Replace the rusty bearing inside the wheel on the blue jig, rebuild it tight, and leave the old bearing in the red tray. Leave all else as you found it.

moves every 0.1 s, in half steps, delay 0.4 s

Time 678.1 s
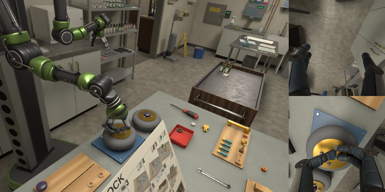C530 R486641409500600501401500512000t500491629i512509631m488506630e387573435 L424612626507599512408501540126t500575645i512426647m488426647e382577549

R494492494501378498500t500493501i500507500m500508501
R496492494501364498500t500492501m500508501
R496494492501356496500t500496501
R498494493501352496500t500499500i500501500
R499496491501352496500
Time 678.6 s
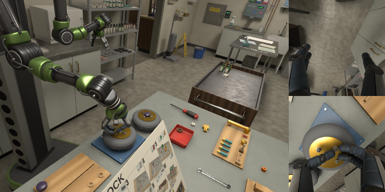C530 R485641409498600500404498474007t500487629i512513631m488510630e388572433 L424612626507599512408501540126t500575645i512426647m488426647e382577549

R500496494499352497500
R500498494497352497500
R500498494495352496500
R501496496495352496500
R503496497492352498500
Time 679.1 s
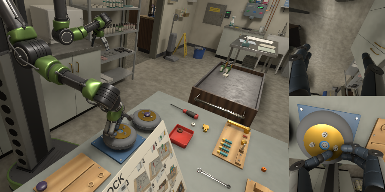C530 R485640407501600499476499403018t500482630i512517631m488517631e401565425 L424612626507599512408501540126t500575645i512426647m488426647e382577549

R503496499492354499500
R504496501491354501500
R504496501492354504500
R505496504492352506500
R503496503494352506500
